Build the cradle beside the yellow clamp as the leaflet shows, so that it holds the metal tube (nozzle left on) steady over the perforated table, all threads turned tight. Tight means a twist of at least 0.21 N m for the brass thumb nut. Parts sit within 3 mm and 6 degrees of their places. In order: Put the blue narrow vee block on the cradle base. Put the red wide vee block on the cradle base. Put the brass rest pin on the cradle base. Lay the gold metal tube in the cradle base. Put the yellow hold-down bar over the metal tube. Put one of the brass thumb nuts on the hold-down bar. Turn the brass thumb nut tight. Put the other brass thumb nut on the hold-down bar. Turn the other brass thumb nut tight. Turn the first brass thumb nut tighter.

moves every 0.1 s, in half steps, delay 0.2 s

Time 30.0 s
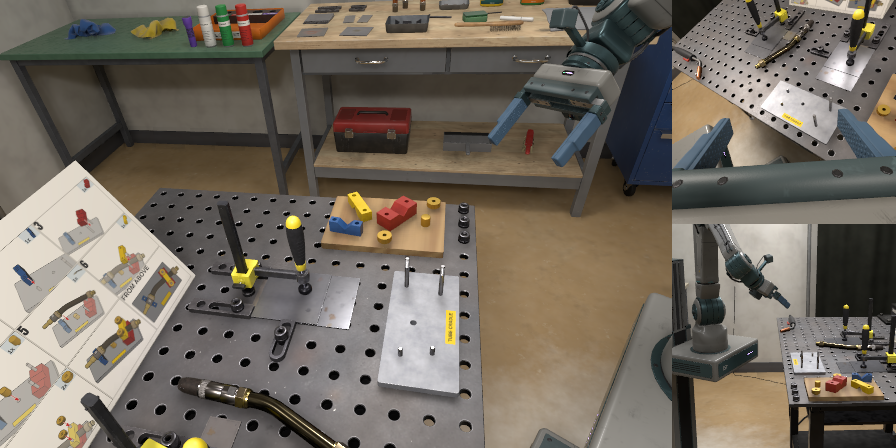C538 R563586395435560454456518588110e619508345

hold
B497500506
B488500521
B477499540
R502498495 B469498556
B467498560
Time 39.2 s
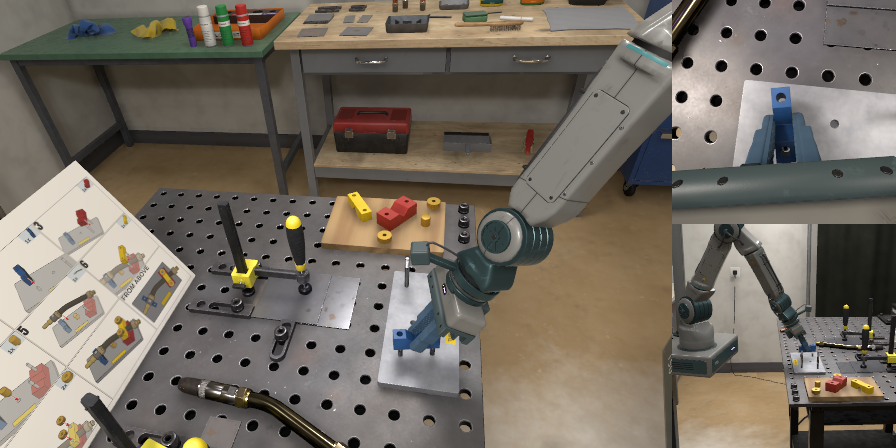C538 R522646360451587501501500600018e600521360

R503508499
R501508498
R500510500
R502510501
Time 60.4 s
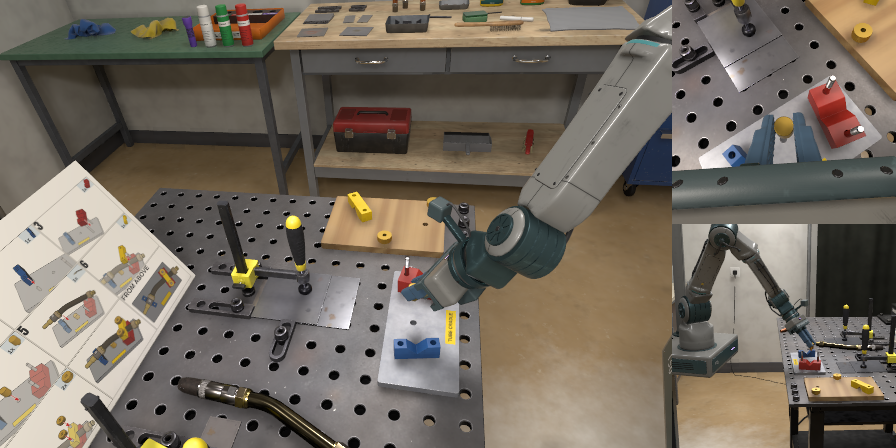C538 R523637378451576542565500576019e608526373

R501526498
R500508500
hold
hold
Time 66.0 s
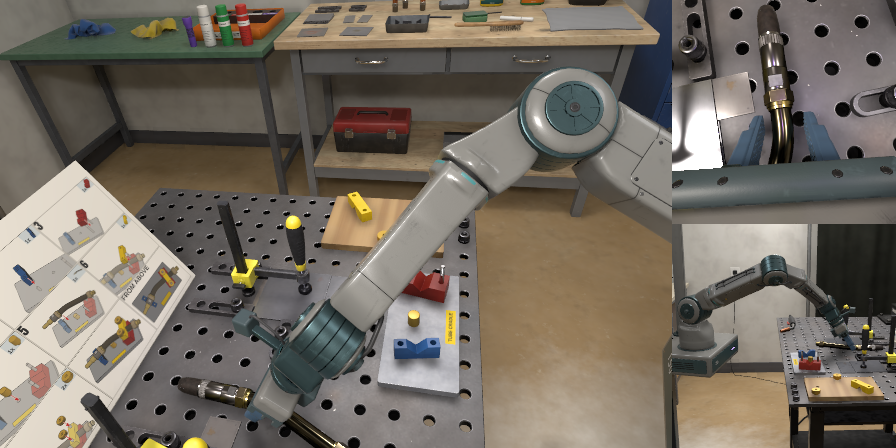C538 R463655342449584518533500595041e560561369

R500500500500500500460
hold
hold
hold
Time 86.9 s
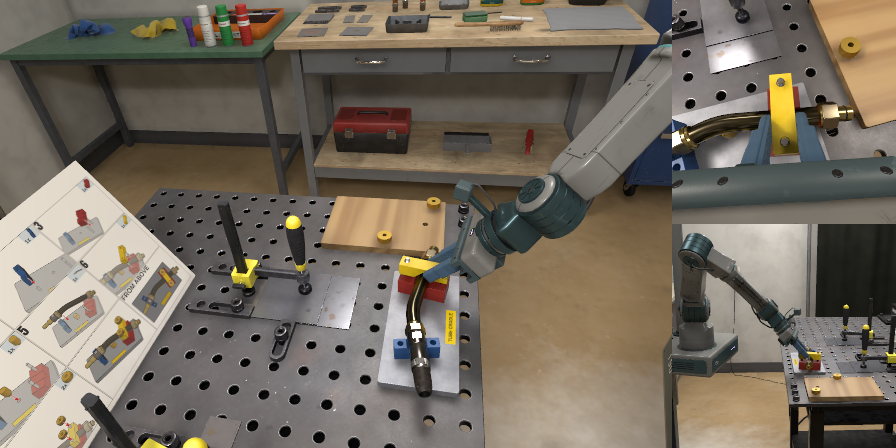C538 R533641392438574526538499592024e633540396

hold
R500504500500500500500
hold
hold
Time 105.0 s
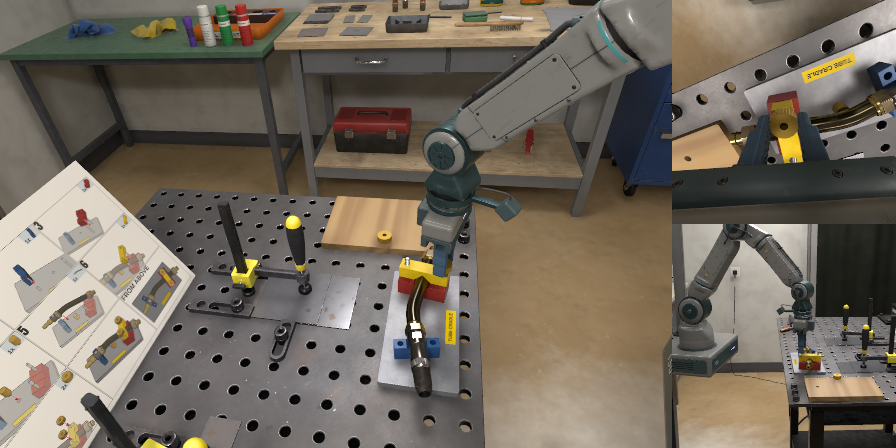C538 R538637390500600500452501412028e589521346

R501498498497610501500
R501500498497608501500
R501500498499608502500
R501500498500610500500e476508470
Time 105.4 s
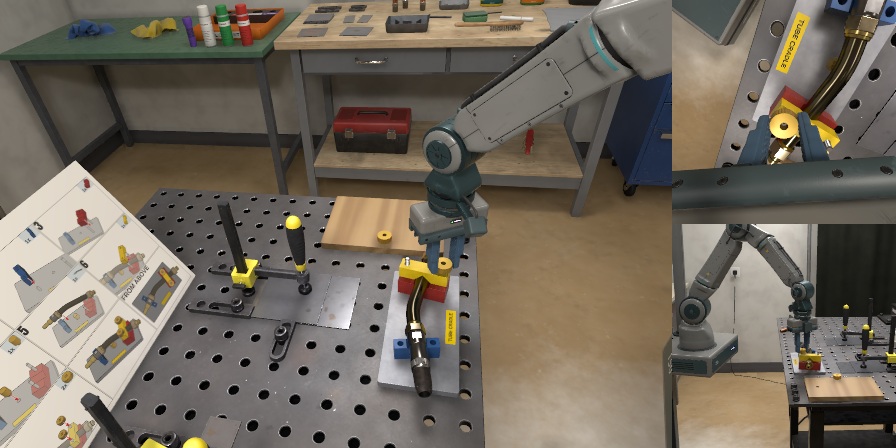C538 R538637390500600500402500482028e586522341

R501500498498610499500
R501500498497610501500
R501500498499608502500
R501500498500608500500
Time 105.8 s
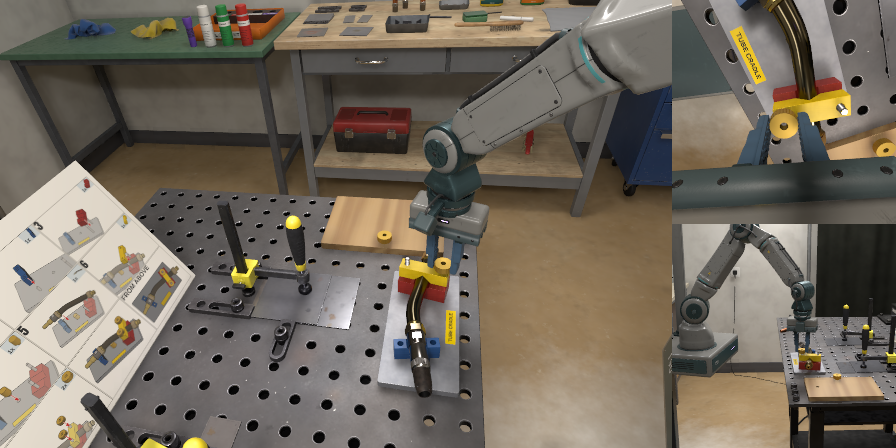C538 R538637390501600500418500557028e581524336

R500500500498610499500
R500500500498610499500
R500500500498610499500e470522465
R500500500498608499500
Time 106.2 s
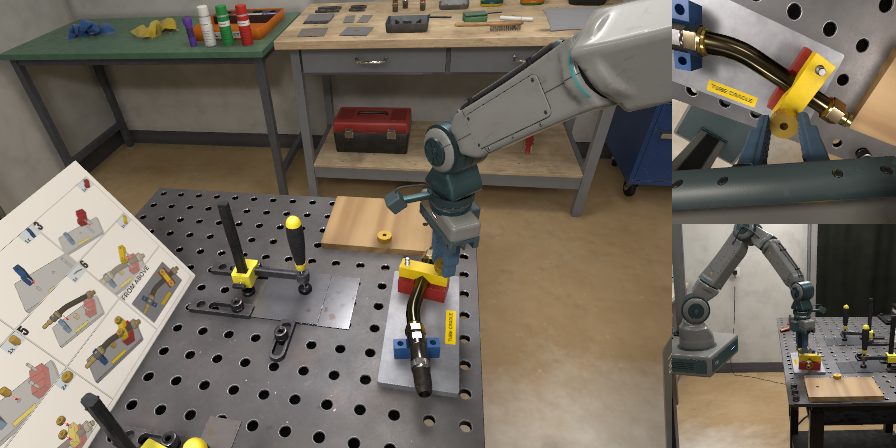C538 R538637390500600500482500598028e577526330

R500500500498608499500
R500500500498610499500
R501502498498606499500e460540458
R501500498500574500500e462538461
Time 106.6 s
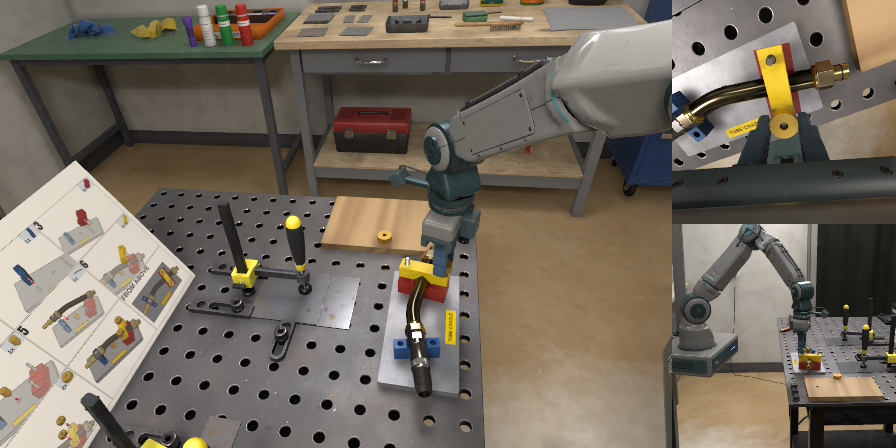C538 R538637390500600500548500587028e571531323

R500500500500532500500
hold
hold
R500500500500482500514
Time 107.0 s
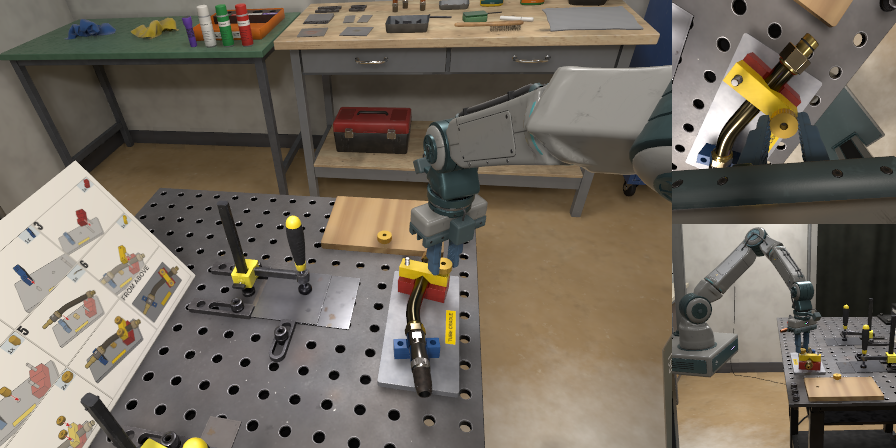C538 R538637390500600500591500542028e564537317

R500500500500440500500
R500498500500402500500
R502496501500386500500
R500496500502386501500
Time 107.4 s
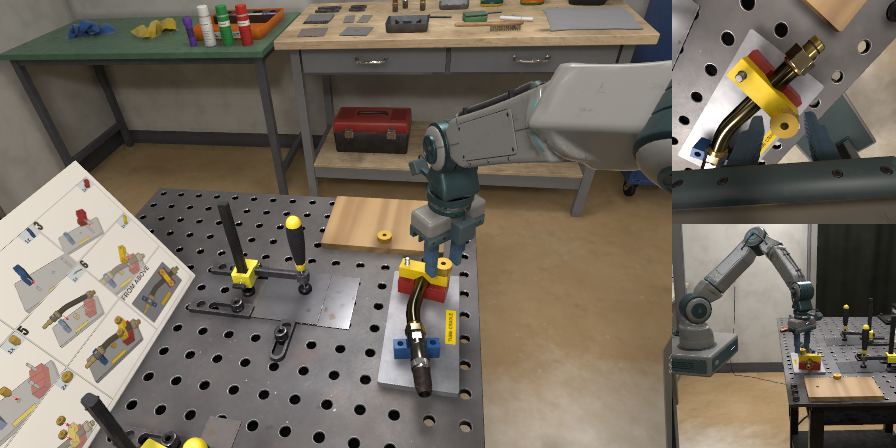C538 R538637390500600500586500550042e566536318

R500498500502386501500
R500498500500386500500
R500500500500386500500
R500500500500384500500
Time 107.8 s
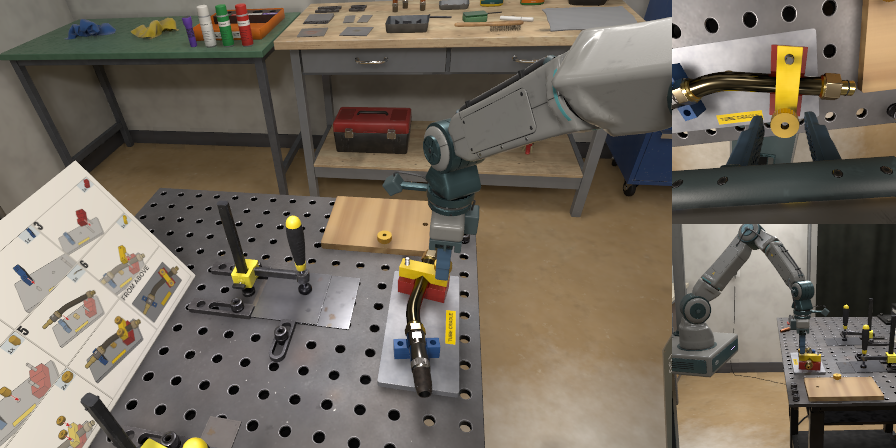C538 R538637390500600501514499599042e573529325

R500500500500384500500
R500498500500386500500
R500498500502386501500
R500498500502386501500
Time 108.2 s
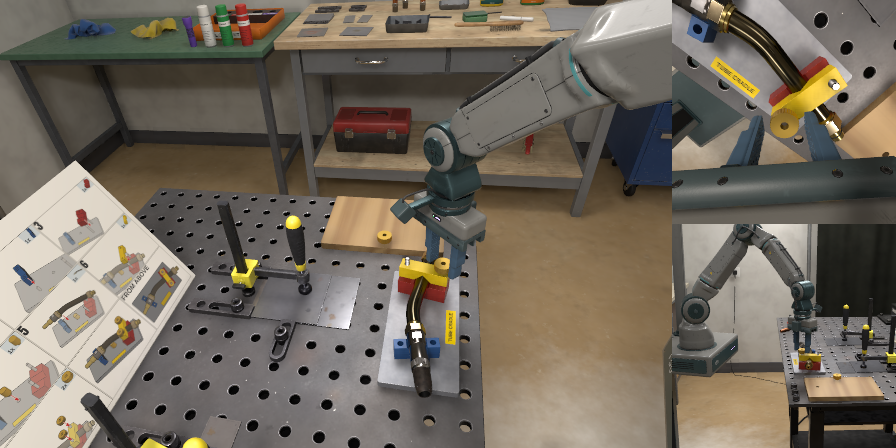C538 R538637390501600500436500577042e579525332

R502500501500386500500e518494523
R500500500500386500500
R500500500500384500500
R500500500500384500500
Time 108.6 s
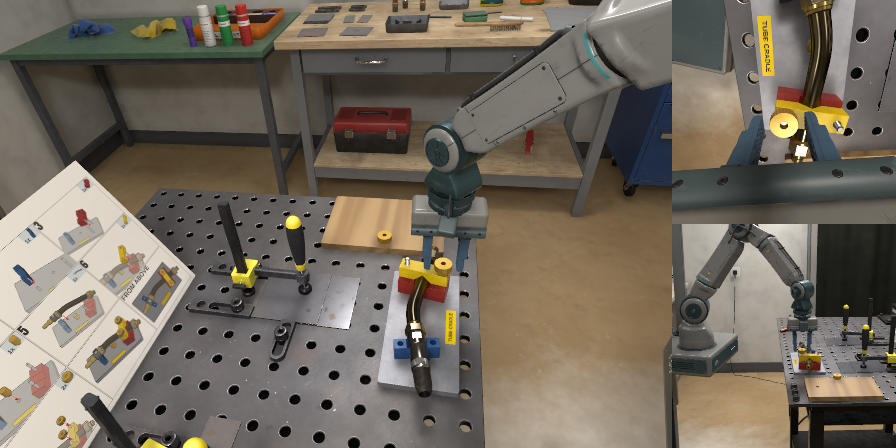C538 R538637390500600500401500515042e584523338

R500500500502386501500
R500500500502386501500
R500500500503386499500
R500500500501386498500
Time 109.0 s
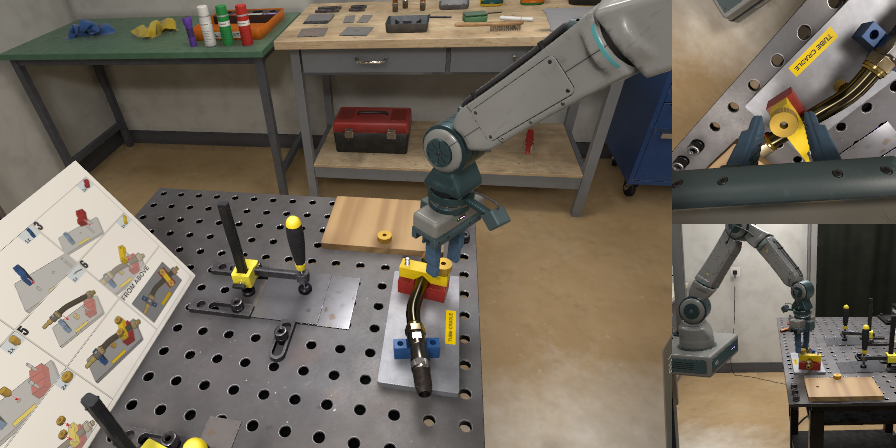C538 R538637390500600500429500430042e588522343

R500500500501386498500
R502498501500384500500
R500500500500384500500
R500500500500386500500
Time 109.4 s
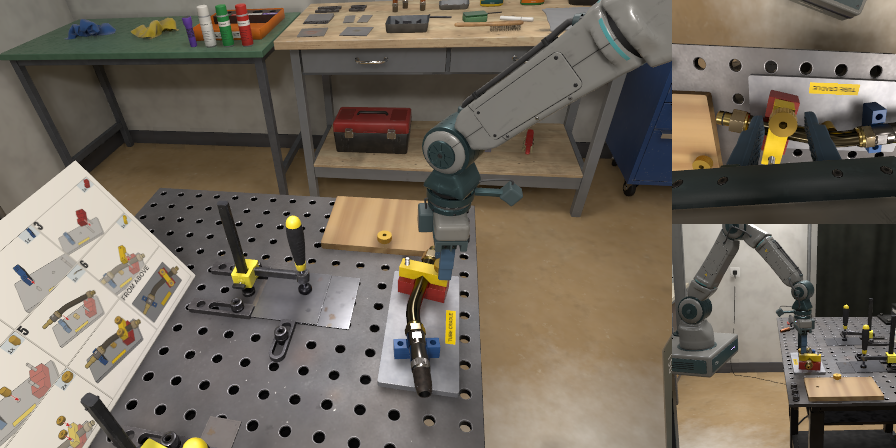C538 R538637390500600500493500400042e591521348

R500502500502386501500
R500500500502386501500
R500500500500386500500
R500502500501386498500
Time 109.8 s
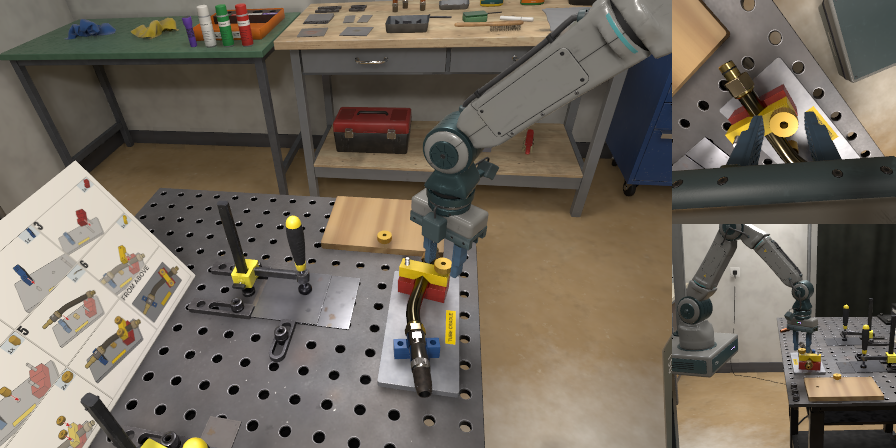C538 R538637390500600500576500435042e595521353

R502502501503384499500
R500502500502384501500
R500500500500386500500
R500502500500400500479e510504517
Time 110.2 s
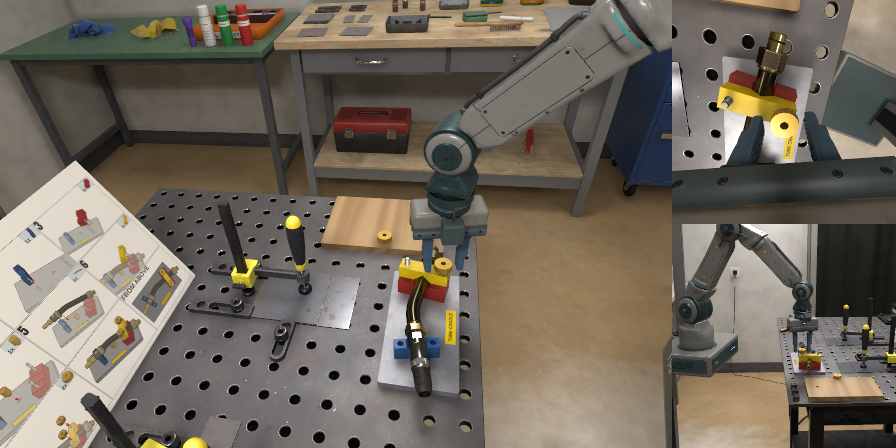C538 R538637390501600500600499502042e598521358

R500500500500434500500
R500500500500484500500
R500500500500546500500
R500500500500590500500
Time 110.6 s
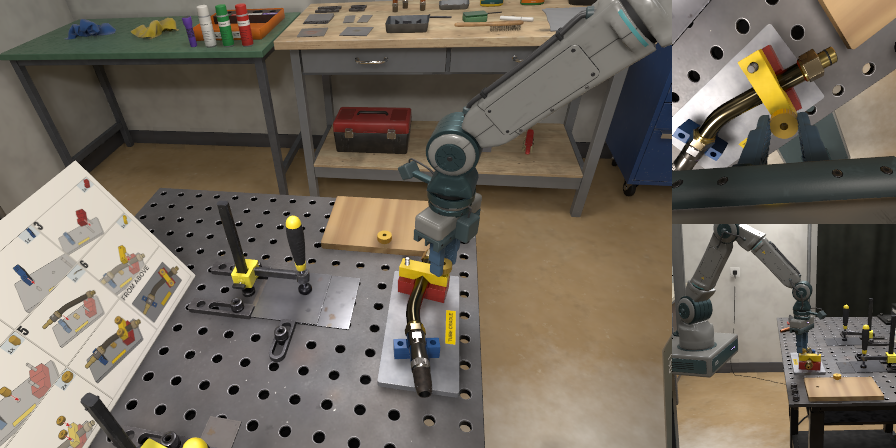C538 R538638390500600500569500572027e600522362

R500500500498608499490
R500500500497610501500
R500500500499610502500
R500500500500610500500
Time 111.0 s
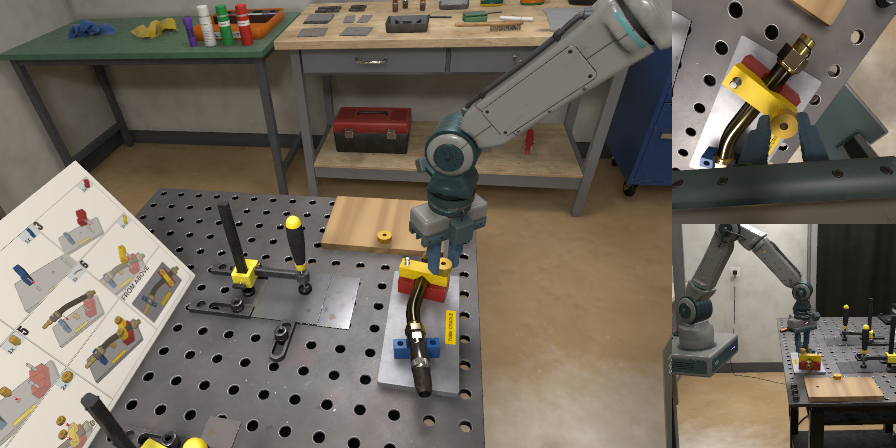C538 R538638390500600500596500530027e598521359

R500500500500610500500
R500500500499608502500
R500500500499608502500
R500500500500610500500
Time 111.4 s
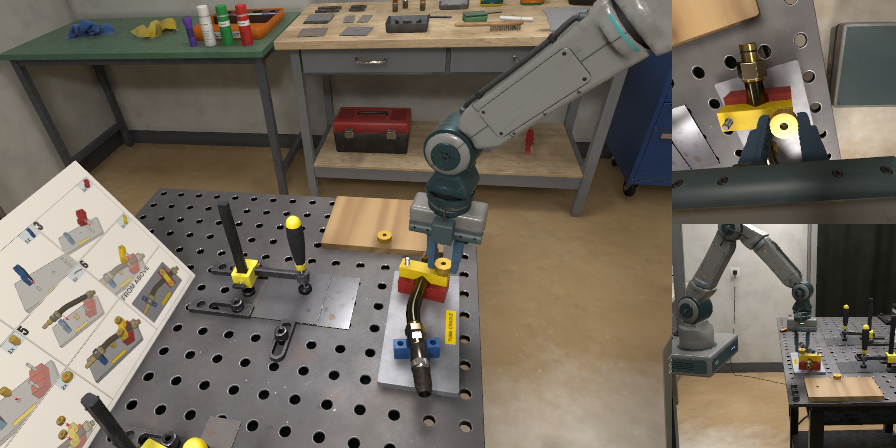C538 R538638390500600500592500462027e595521354

R500500500500610500500
R500500500499610502500e481502474
R500500500499608502500
R500500500498608499500
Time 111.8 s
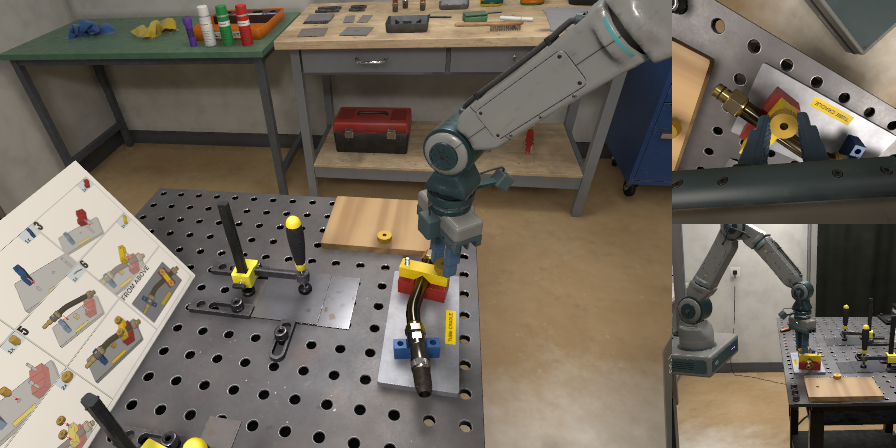C538 R538638390500600500529500404027e592521350

R500500500498610499500
R500500500497610501500
R500500500499608502500
R500500500499608502500
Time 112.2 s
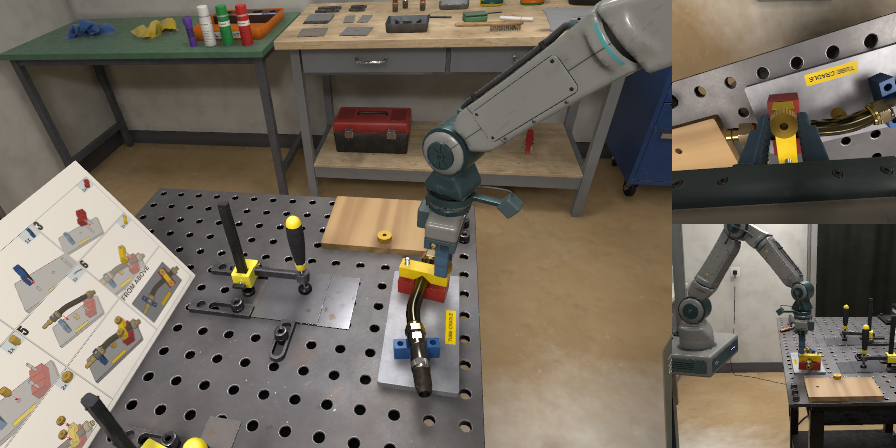C538 R538638390501600500461500408027e588522345

R500500500499610502500
R500500500499610502500
R500500500497610501500e477510472
R500500500497610501500
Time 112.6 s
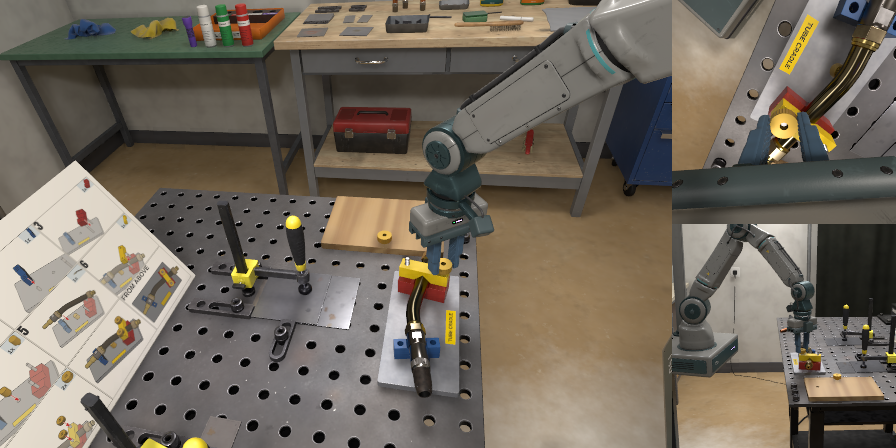C538 R538638390501600500407501462027e585523340

R500500500500608500500
R500500500500608500500
R500500500500610500500
R500500500500610500500
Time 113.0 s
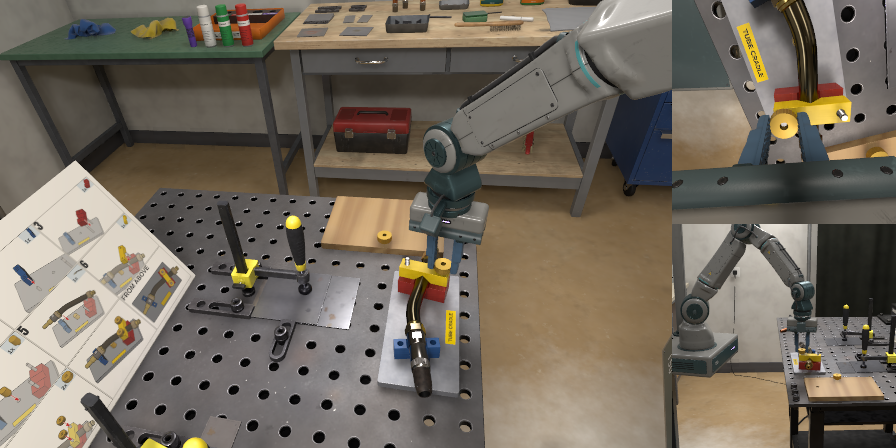C538 R538638390500600500412500548027e580525334

R500502500498608499500
R500502500498608499500
R500502500498610499500
R500502500498610499500e467526466
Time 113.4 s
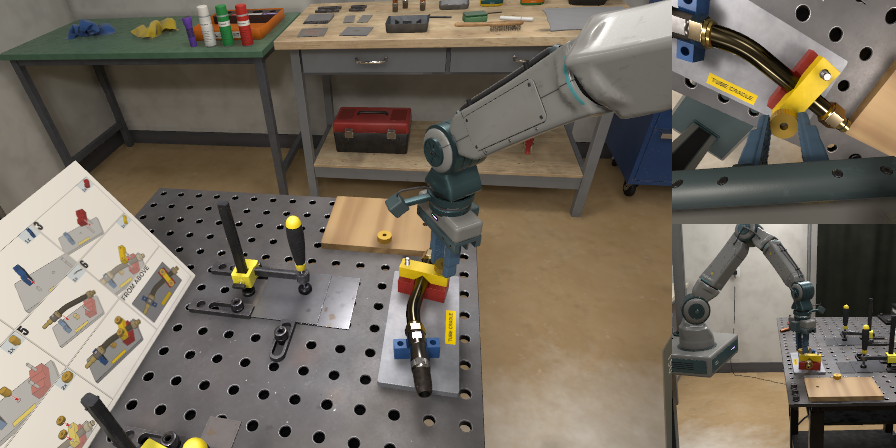C538 R538638390500600500463500593027e575528329

R501502498498608499500
R501502498498608499500
R501502498498610499500
R501502498498594499500
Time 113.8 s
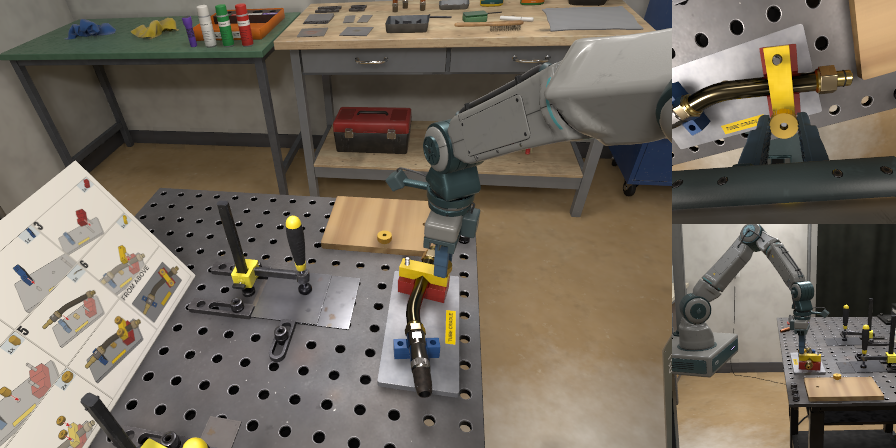C538 R538637390500600500549500587027e569533322

R500502500498552499500
hold
R500502500500502500500
hold
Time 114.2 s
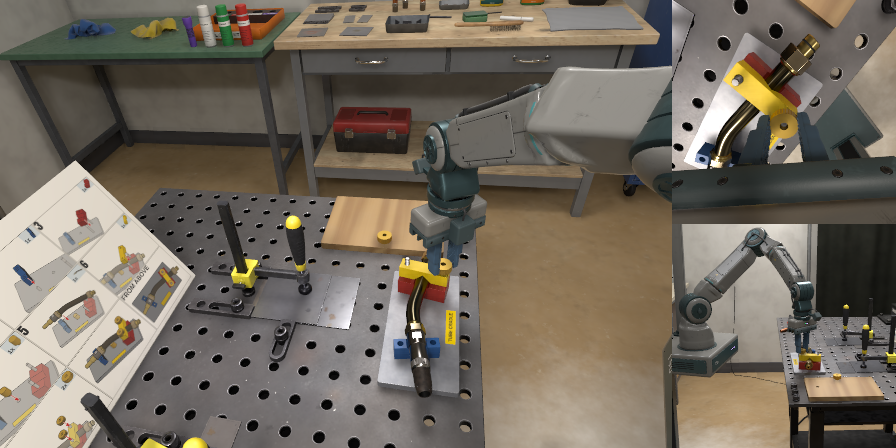C538 R538637391500600500590500544027e564538317

hold
R501502498500482500515
R501500498500440500500
R500500500500402500500
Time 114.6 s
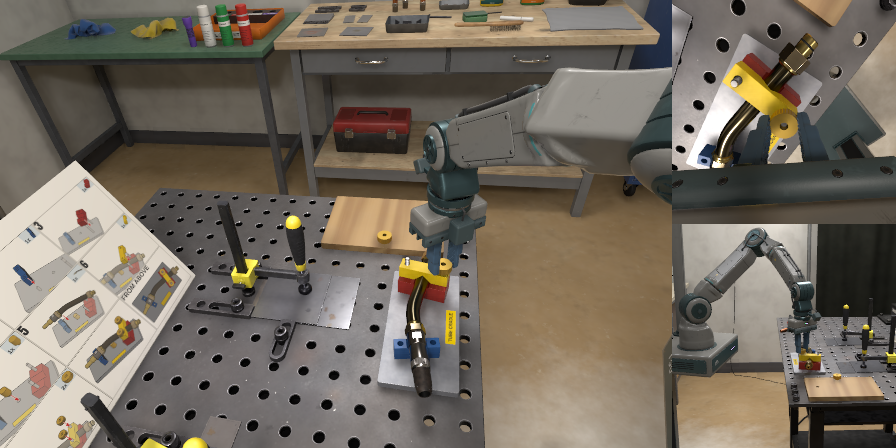C538 R538637391500600500590500543027e564538317

R501496503502386501500
R502496501502386501500e531472529
R500498500502386501500
R500500500500384500500
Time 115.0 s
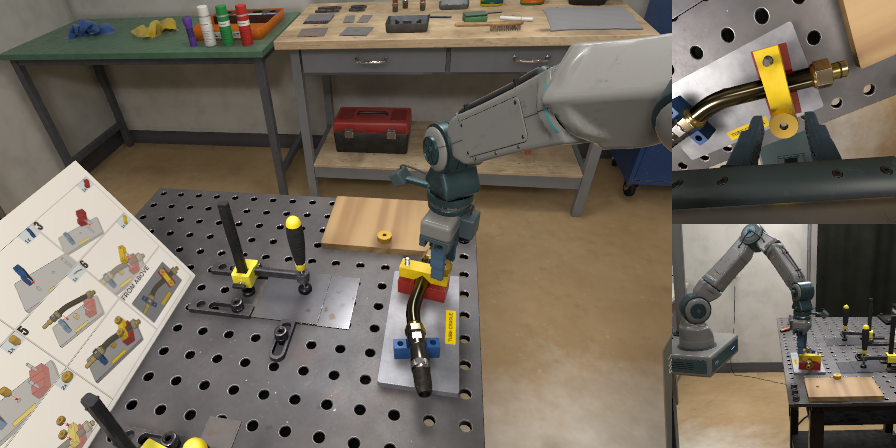C538 R538637391500600500543500590042e569533322

R500498500500384500500
R500498500500386500500
R500498500500386500500
R499500502502386501500
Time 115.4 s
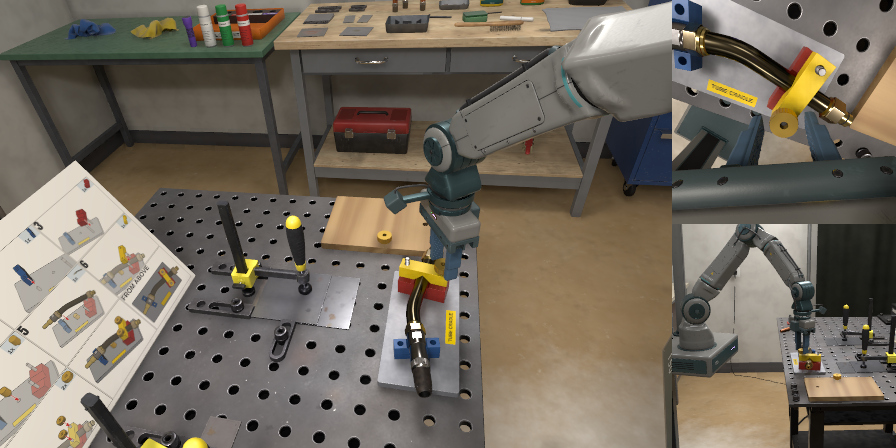C538 R538637390500600500472500596042e575528328

R500500500502386501500
R501500498500386500500
R500500500500386500500
R499498502500384500500
